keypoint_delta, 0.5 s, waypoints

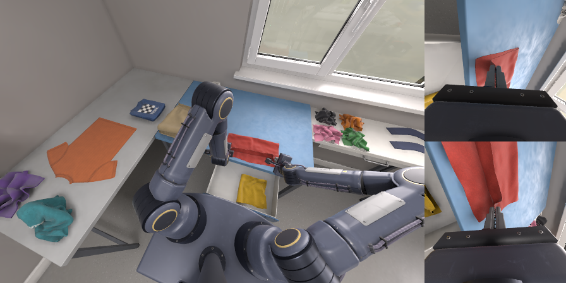R 371 736 367, 16 72 68, 28 -69 67, 2. L 94 734 438, 27 72 64, 18 -69 70, 2. Base. Camera 1556, 0 83 56, 100 0 0

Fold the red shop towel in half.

R499515492502493507500498500 L499515492500493506498500501 B500500500
